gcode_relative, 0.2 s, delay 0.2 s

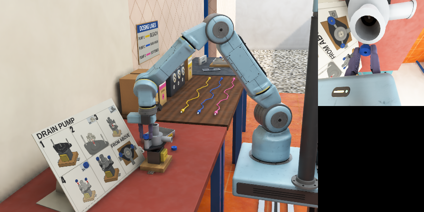R 501 202 154, 0 0 -100, -99 -12 0, 24. Base. Camera 51 1283 643, 33 -89 -30, -94 -33 -5

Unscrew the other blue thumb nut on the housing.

G91 G1 X1.3 Y-2.3 Z0.1 A-0.2 B-0.1 C10.2 S0.0
